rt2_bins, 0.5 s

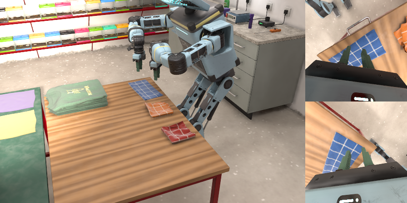R 427 -121 876, 1 -1 -100, -68 -74 0, 33. L 366 64 879, 0 1 -100, 68 74 0, 33. Base. Camera 996 1660 1693, -30 -81 -50, -93 36 -2

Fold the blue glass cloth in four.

0 147 128 126 128 129 183 172 133 95 126 128 127 183 175 128 128 128
